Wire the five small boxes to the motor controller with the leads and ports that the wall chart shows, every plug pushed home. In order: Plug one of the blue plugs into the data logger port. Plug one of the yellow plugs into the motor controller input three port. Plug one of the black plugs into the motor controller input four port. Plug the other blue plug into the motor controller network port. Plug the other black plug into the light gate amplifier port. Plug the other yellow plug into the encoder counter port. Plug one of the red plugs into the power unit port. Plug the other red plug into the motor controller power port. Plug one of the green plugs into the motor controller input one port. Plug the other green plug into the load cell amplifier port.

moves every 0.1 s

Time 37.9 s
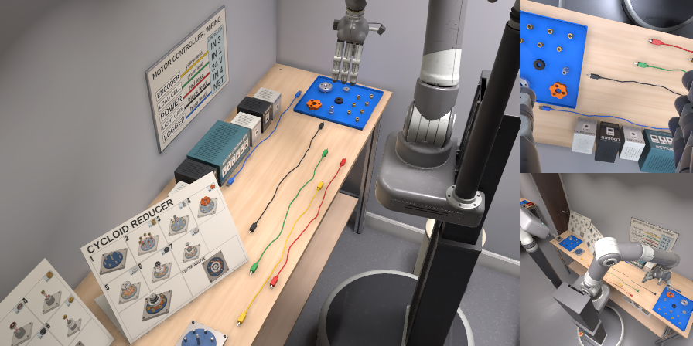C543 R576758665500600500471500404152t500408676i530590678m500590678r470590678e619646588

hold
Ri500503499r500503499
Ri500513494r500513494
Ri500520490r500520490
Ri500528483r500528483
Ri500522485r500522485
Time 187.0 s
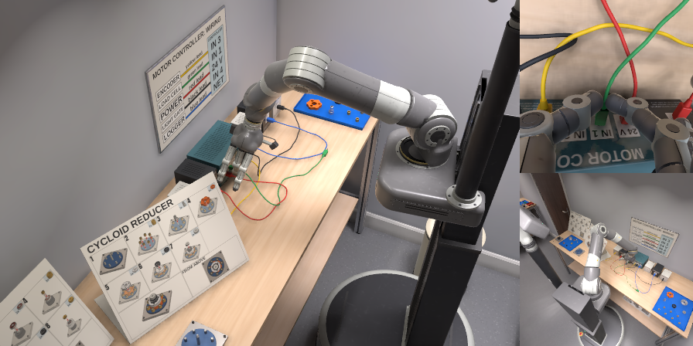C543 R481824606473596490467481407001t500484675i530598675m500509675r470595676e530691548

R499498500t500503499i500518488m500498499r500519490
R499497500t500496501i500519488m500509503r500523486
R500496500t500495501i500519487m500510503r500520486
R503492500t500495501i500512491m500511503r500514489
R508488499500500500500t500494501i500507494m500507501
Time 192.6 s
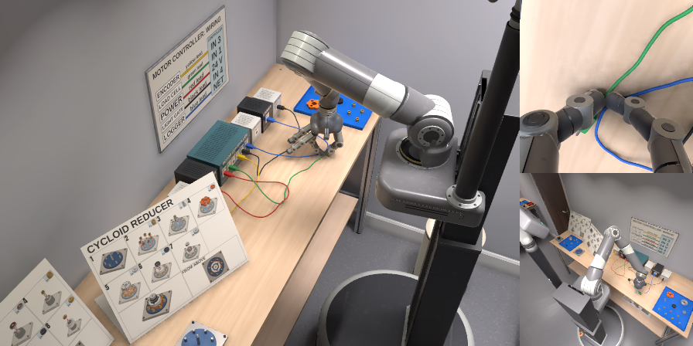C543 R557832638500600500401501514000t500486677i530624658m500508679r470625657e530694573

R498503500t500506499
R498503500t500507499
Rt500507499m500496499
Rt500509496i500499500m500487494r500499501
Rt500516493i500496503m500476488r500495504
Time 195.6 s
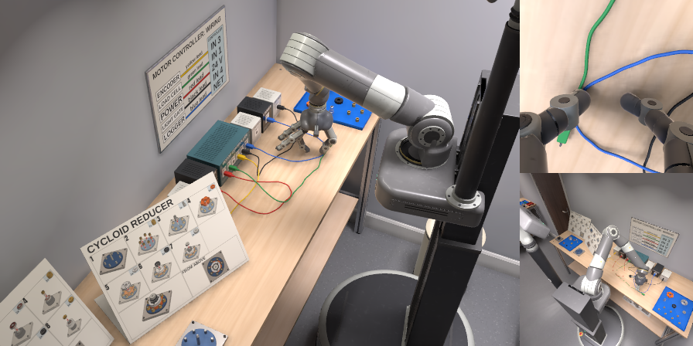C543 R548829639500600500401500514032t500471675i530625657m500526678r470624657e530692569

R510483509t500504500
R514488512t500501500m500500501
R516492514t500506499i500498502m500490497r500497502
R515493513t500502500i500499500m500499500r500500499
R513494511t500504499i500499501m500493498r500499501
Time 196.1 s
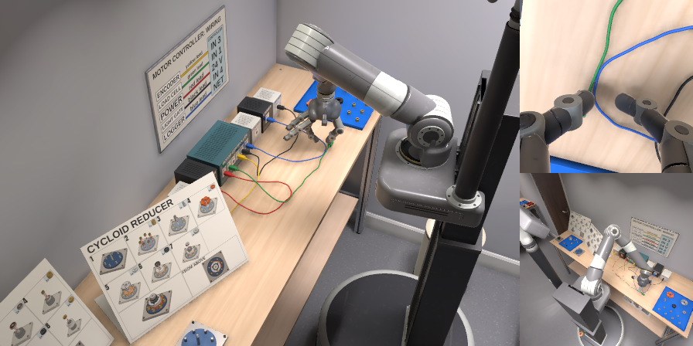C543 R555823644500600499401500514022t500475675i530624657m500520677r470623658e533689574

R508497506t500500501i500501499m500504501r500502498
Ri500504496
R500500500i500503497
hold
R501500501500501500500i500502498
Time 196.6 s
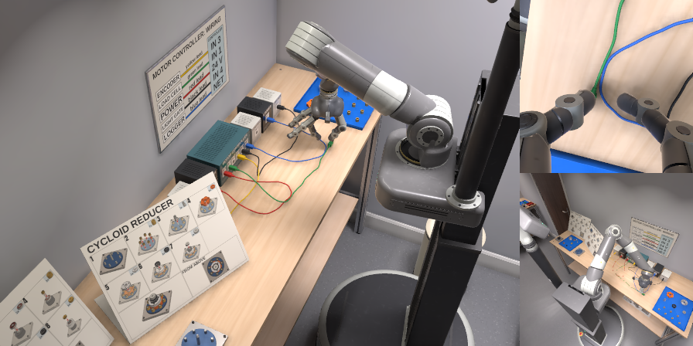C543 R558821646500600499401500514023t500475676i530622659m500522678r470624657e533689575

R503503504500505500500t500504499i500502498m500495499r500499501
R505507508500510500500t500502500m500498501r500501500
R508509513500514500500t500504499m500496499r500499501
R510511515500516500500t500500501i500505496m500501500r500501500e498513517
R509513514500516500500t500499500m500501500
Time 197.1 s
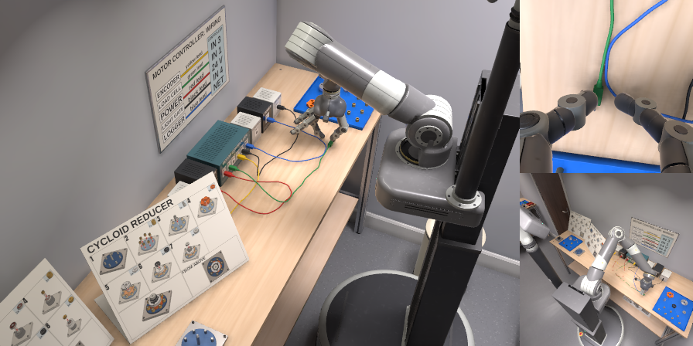C543 R561825652500600499406500533017t500478676i530622660m500519677r470624657e533693581

R508515512500514500500t500499500i500503497
R505516508501509500500
R502515503
R500509500
R499503500500500500500
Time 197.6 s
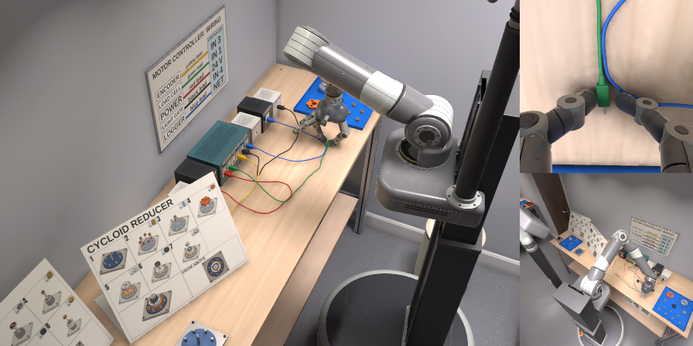C543 R563832655500600500411500546019t500477676i530625657m500520677r470625656e532698587

hold
Rt500504500m500498501
R500501500m500497501
Rt500504500m500497501
Rt500504500m500496500
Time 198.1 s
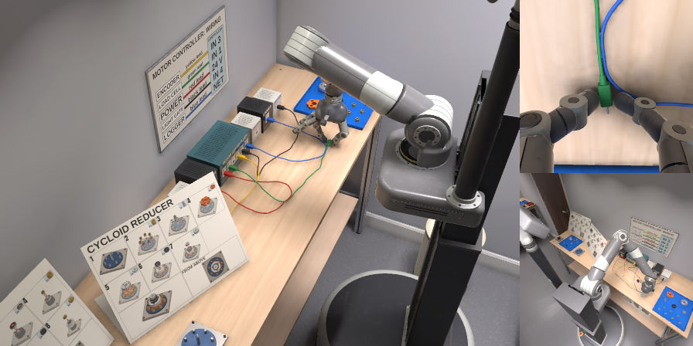C543 R563832655500600500412500547015t500480676i530625657m500518678r470625656e532698588

Rt500504500m500495500
Rt500504500m500495500
Rt500503499i500499501m500494498r500498502
Rt500507497i500493506m500488495r500494505
Rt500511495m500482492r500493506
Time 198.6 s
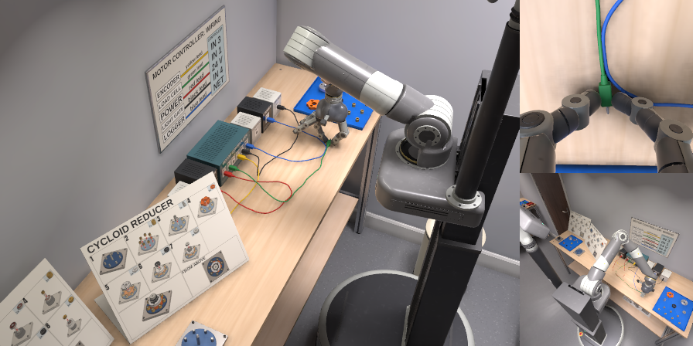C543 R563832655500600500412500547010t500482676i530623658m500516678r470623658e532699587

R503501499500496500500i500492506m500484493r500493506
R507500498500493501500t500511496i500492506m500483493r500492506
R511500497500490501500i500492506r500492506
R513499496500489500500i500492505r500492506
R511499496500490500500i500492505r500492505
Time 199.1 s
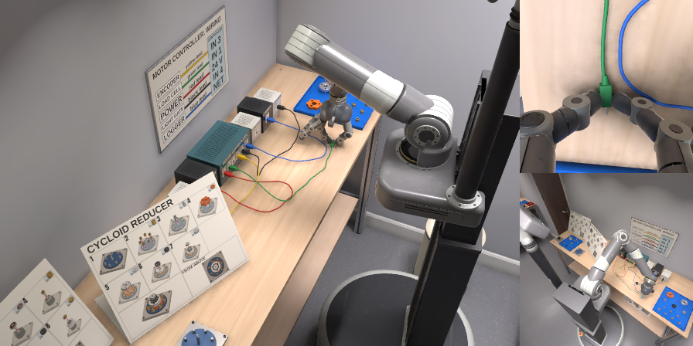C543 R568832654500600499406500534009t500483675i530611668m500515678r470612667e533698589

R507499497500492500500t500508497i500495503m500487495r500495503
R504499499t500503499i500502499m500495498r500501499
Rt500499500i500505497m500501500r500506496
Rt500498500i500505497m500502500
R500500500t500497500m500503500
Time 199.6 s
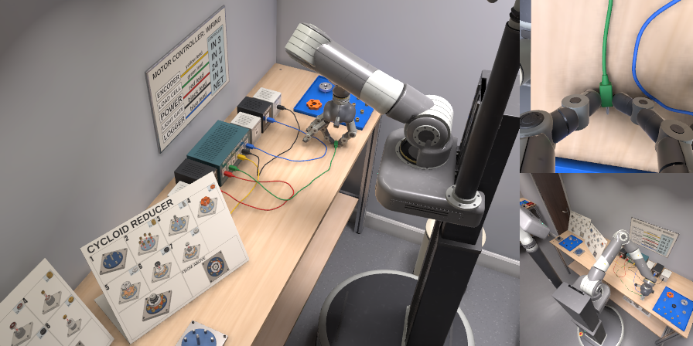C543 R570832653500600499404500527012t500482676i530610668m500517678r470611668e533697589

Rt500496500m500504500
Rt500495500i500507495m500505500r500506495
Ri500510493r500509493
Rt500497500i500510492m500502500r500510492
Ri500507494r500507494
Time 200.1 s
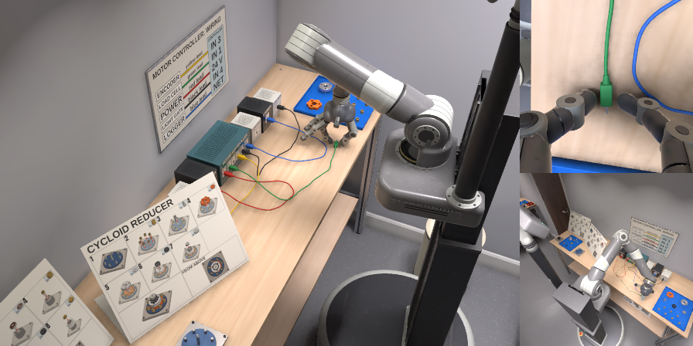C543 R570832653500600499404500527023t500476676i530620661m500522678r470620661e533697589

hold
Ri500503498r500502498
R500498500r500502499
R500490499500498500500
R500483498500496500500i500500499e500490490
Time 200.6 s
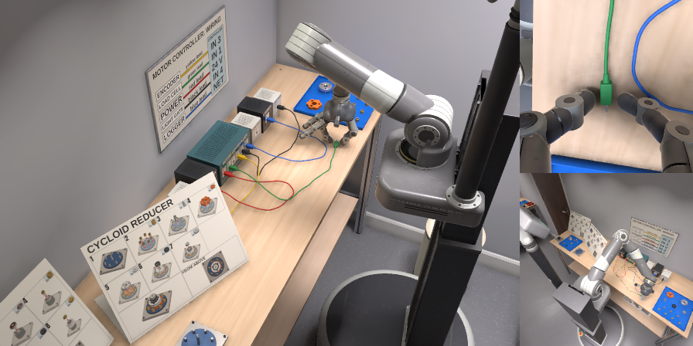C543 R570830653500600499404500526023t500476676i530623658m500522678r470625657e534696588

R499482497500492500500i500502498
R498486496500487500500i500503497
R499489495500485500500i500503497
R499491495500486500500i500504496
R499493495500489500500
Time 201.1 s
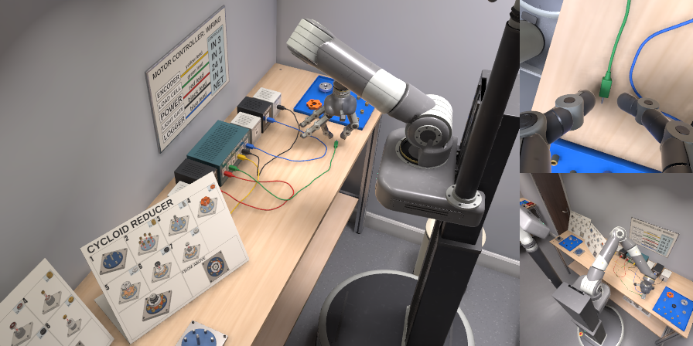C543 R569823651499600500400499504023t500476676i530621660m500522678r470625657e534691583

R499496497500492500500i500503497
R500498499500496500500
hold
Ri500503497
hold
R500502500500499499500i500505495m500499500
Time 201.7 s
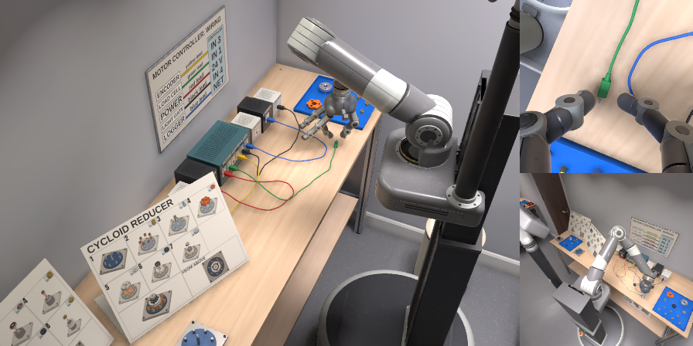C543 R569821650499600500400499496023t500476676i530619662m500522678r470625657e534690582

R499509500500497500500t500503499i500504496m500494498r500498501
R497516499500496500500t500500501i500506495m500499500r500500499
R498519500500497500500t500503500i500505496m500496499r500499501
R499519500500498500500t500500501i500503497m500502501r500502499
R500516500i500503497
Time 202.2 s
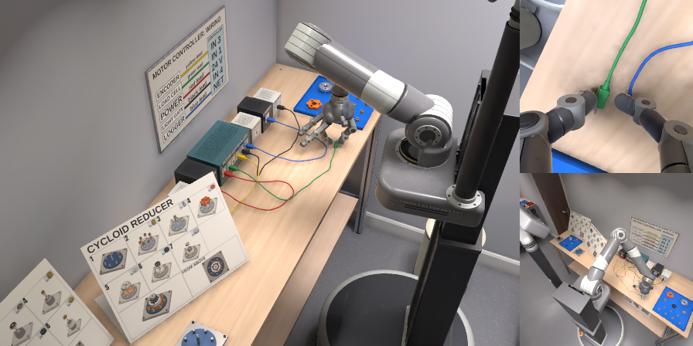C543 R568830650500600499400500491018t500477676i530623659m500519677r470625657e533695585

R500512500
R499507499m500501500
Re498504498
Rt500505500m500495500
hold
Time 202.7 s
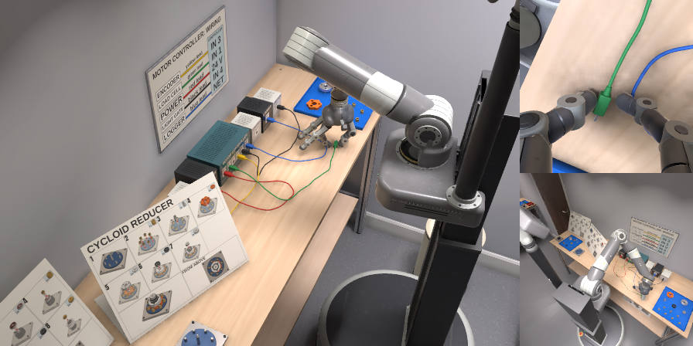C543 R568832650501600500400500491019t500477676i530624657m500520678r470624657e532698585

R499503499500499501500t500505500m500495500
R499503499t500506500m500495500
Rt500501500m500499500
Rt500507497i500497502m500490496r500499501
Rt500514494i500493506m500480491r500495504
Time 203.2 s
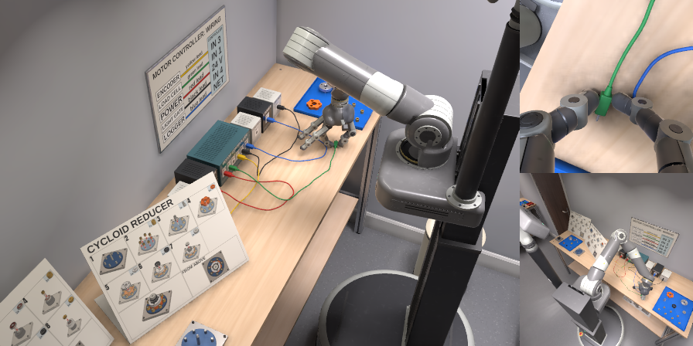C543 R569832650501600500400501490012t500480676i530624658m500515678r470624657e532698585

Rt500519492i500493506m500473487r500491507
Ri500492506m500475488r500492507
Ri500492506r500492506
Ri500492506r500492506
Ri500492505r500492505
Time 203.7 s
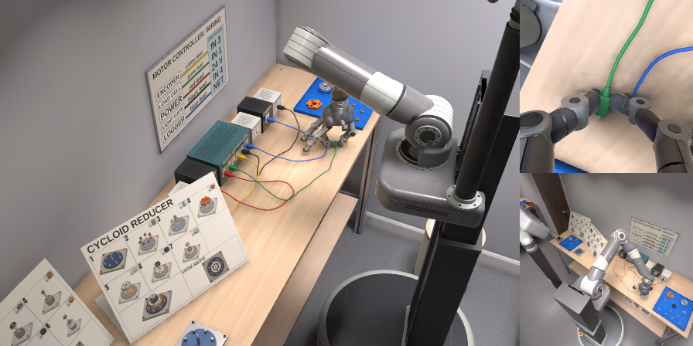C543 R568832650500600500400500490008t500481675i530612667m500513677r470612667e532698585

Ri500492505r500492505
R497495500500499501500i500492505r500493504
R495484499500497501500i500492505r500492504
R492478499500493501500i500492504r500494503
R486480499500488502500i500495502r500494503
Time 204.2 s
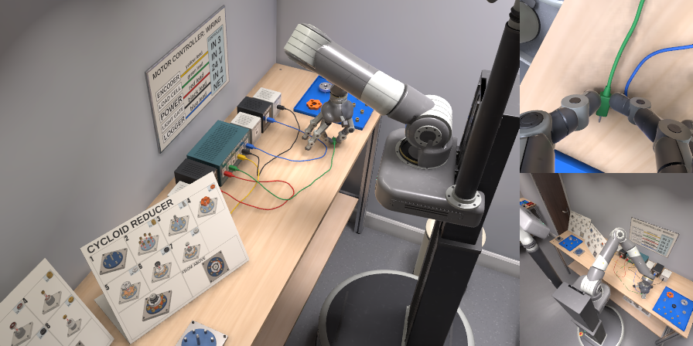C543 R566827650499600500401499485008t500482675i530600674m500513677r470601674e533694582

R481485499500484503500i500497501r500494503
R480488499500483503500i500497501
R480490498500482503500
R479492498500482503500
R478495498499483503500e499498494
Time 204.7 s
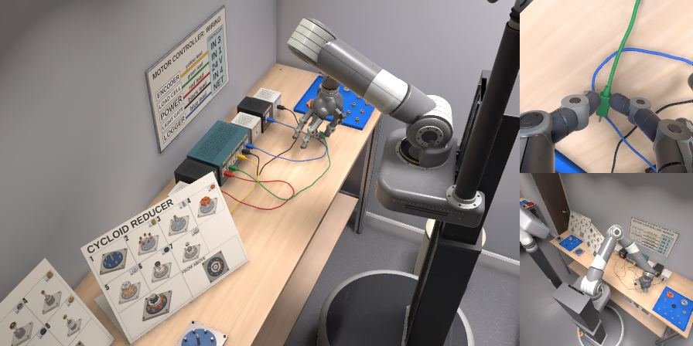C543 R555820649494600499412494454008t500482675i530595676m500513677r470595676e534688578

R477498498499483503500
R476499499499483503500
R477499498499483503500
R477500498499483503500
R476501498499483503500
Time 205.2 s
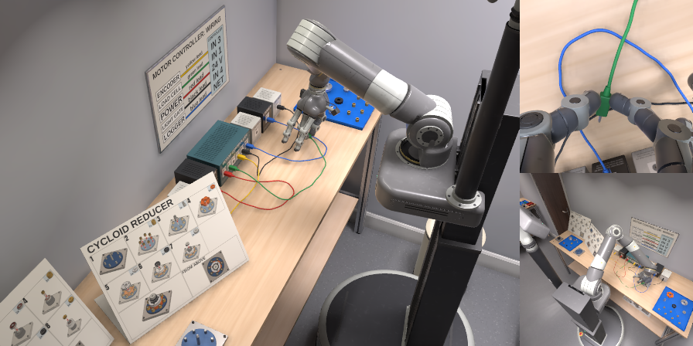C543 R542819648490599495432489428008t500482675i530595676m500513677r470595676e534688577

R477502498499483503500
R477502499499483503500
R477503499498482503500
R477505499498483502500
R475506500498484502500
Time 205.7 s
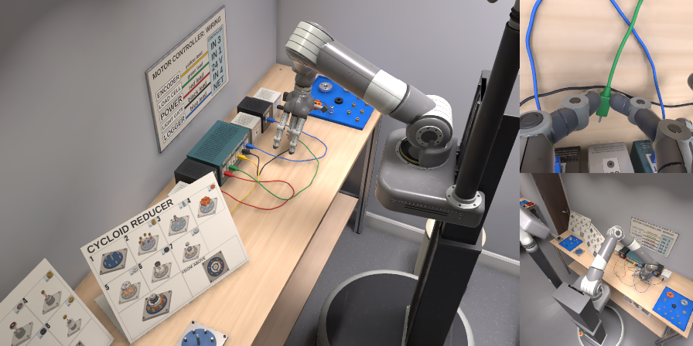C543 R529821647488599488460484410008t500482675i530595676m500513677r470595676e533691579

R471505503498484502500
R471504506499488502500
R474502509
R482501507500499501500
R492500503
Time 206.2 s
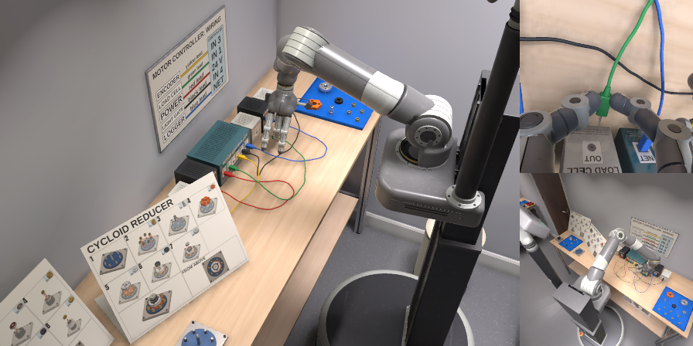C543 R515823650488598484477482404008t500482675i530595676m500513677r470595676e531696582

hold
hold
R491499504
R482500508
R480501509
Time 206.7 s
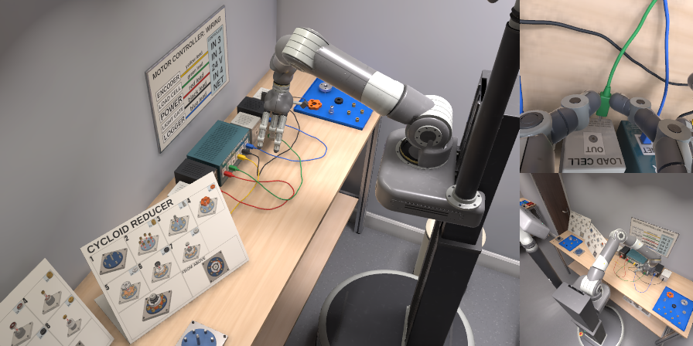C543 R511823652488598484477482404008t500482675i530595676m500513677r470595676e531698583

R483500508
R487499506
R490500504
R492500503
R494500503
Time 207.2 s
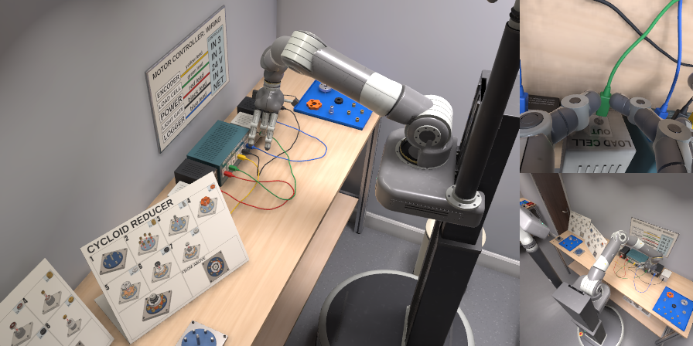C543 R504823655488598484477482405008t500482675i530595676m500513677r470595676e530701586

R495500503e498505501
R494500503
R494500502
hold
hold
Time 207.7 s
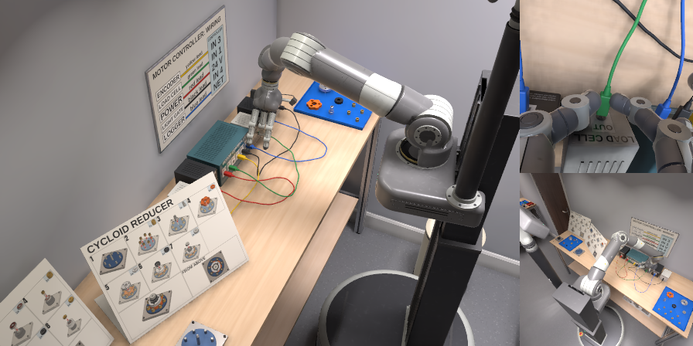C543 R503823656488598484477482405008t500482675i530595676m500513677r470595676e530703586

R497500501500501500500t500509497m500487495
R498500501t500501500m500499500
Rt500498500m500501500
R499500500t500498500m500502500
hold
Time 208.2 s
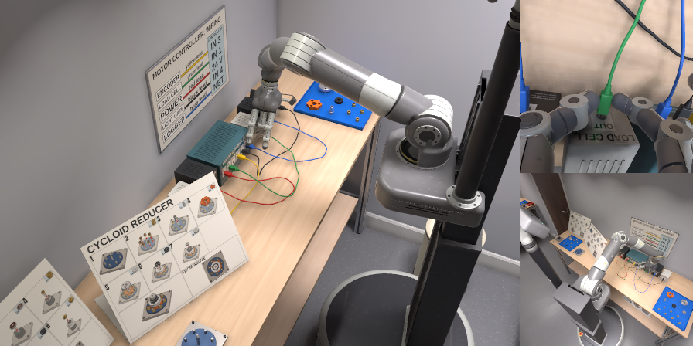C543 R502823656488598484476482405013t500480676i530595676m500516678r470595676e530703586

R501500499500500501500
R505501496501503505500
R508502493502506508500
R509502492502507509500
R507503493502507508500i500530481r500530481
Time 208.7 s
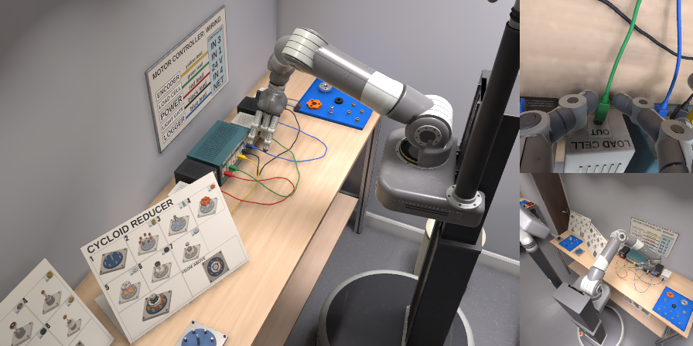C543 R505824654477597487471481406014t500479676i530595676m500517678r470595676e531698584

R504503496501504505500t500503499i500528483m500495498r500528482
Rt500507498i500516490m500490496r500517489
Rt500513495i500499500m500481492r500497502
R499500500t500519492i500494505m500475487r500492506
R499500500i500492506r500492506
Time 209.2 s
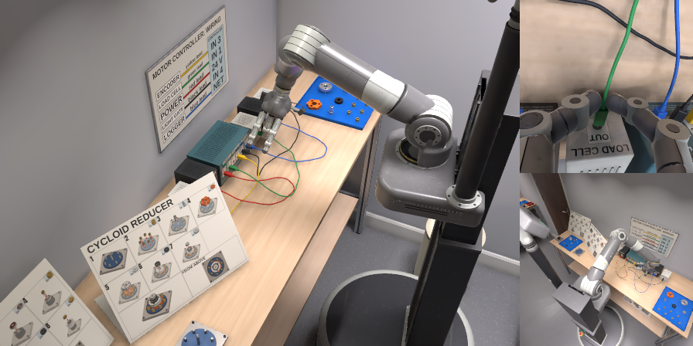C543 R506825653473596489468481407003t500483675i530616664m500509675r470615665e532696584

R497500501t500519492i500492506m500475487r500492505
R495500501i500493505r500492505
R492499502i500494504r500492505
R489498502t500519492r500492505
R488498502m500475487r500492504
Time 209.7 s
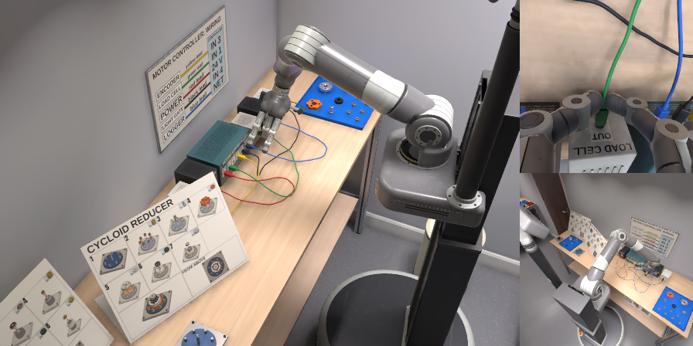C543 R505825654474596489468481407001t500484674i530607671m500508675r470603672e532697585

R487498503
R489499502i500498501r500496502
R489498502m500474486r500496502
hold
Ri500498501
hold
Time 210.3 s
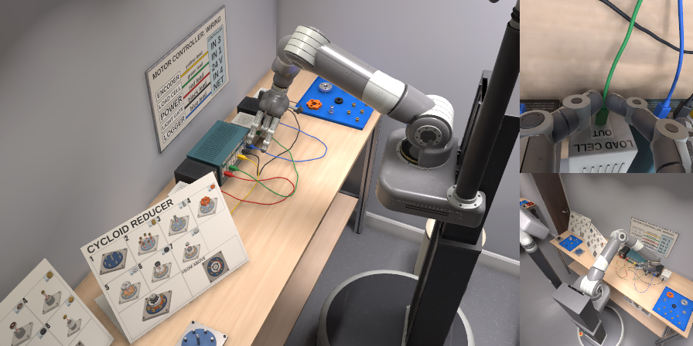C543 R504824654474596489467480408001t500484675i530603673m500508675r470595676e532697585

Ri500497501
R494499501
R498499501m500475486
R499499501t500514494i500506497m500483491r500508496
R499498501t500503499i500516490m500498499r500517491
Rt500496501i500520486m500509502r500528482
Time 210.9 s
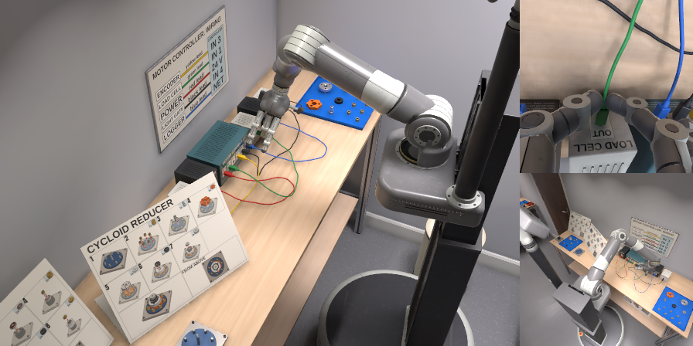C543 R505824654473596489468481407002t500484675i530607670m500509676r470602673e532696585

R500497500t500495501i500518486m500511503
R503493500t500495501i500511491m500511503r500511491
R508488498t500494500m500507501r500505495
R515482495501500499500t500495500m500504500
R522478491501500498500
